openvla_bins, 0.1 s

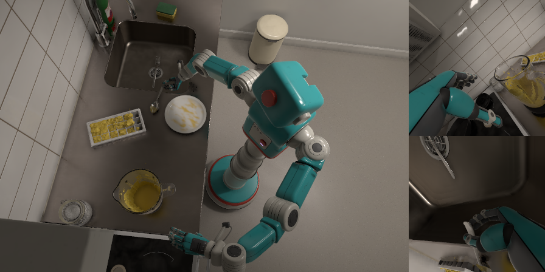R -191 -248 1322, -98 21 -4, 7 49 87, 15, tips 10 18 82, 16 43 83, 4 43 82, -6 27 43, -14 26 39. L -55 272 772, -44 -2 90, 86 29 43, 63, tips 10 8 81, 14 -69 82, 3 -70 83, -8 -70 80, -19 -69 68. Camera 1153, 5 -35 -94

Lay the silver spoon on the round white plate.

128 128 128 130 120 133 59 128 128 128 128 128 128 128 128 128 128 128 128 128 128 128 128 128 128 128 128 128 255 128 128 128 128 128 128 128 128 128 128 128 128 128 128 128
